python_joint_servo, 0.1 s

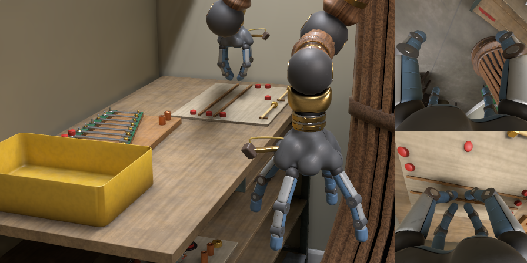R joints 44 30 81 93 -30 -98 -135, -12 -770 94, 1 1 -100, 99 14 1, 29, tips 0 -25 179, 25 0 179, 0 24 178, -25 0 179. L joints -69 37 113 113 -33 -96 64, 477 328 105, 0 0 -100, 44 -90 0, 195, tips 0 110 179, 110 0 179, 0 -110 179, -110 0 179. Torso joints 591. Base. Camera 1157 1236 653, -43 -85 -32, -89 46 -2
right.servo_j([0.761, 0.521, 1.413, 1.622, -0.515, -1.706, -2.362])
right.gripper.move(0.029)
right.move_thumb(0.000, -0.025, 0.179)
right.move_index(0.025, 0.000, 0.179)
right.move_middle(0.000, 0.024, 0.178)
right.move_ring(-0.025, 0.000, 0.179)
left.servo_j([-1.212, 0.637, 1.973, 1.978, -0.582, -1.682, 1.114])
left.gripper.move(0.195)
left.move_thumb(0.000, 0.110, 0.179)
left.move_index(0.110, 0.000, 0.179)
left.move_middle(0.000, -0.110, 0.179)
left.move_ring(-0.110, 0.000, 0.179)
torso.move(0.591)
base.move(0.000, 0.000, 0.000)

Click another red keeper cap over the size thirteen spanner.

right.servo_j([0.920, 0.546, 1.353, 1.545, -0.529, -1.658, -2.449])
right.move_middle(0.000, 0.024, 0.179)
right.move_ring(-0.024, 0.000, 0.178)
left.servo_j([-1.212, 0.637, 1.973, 1.977, -0.582, -1.681, 1.114])
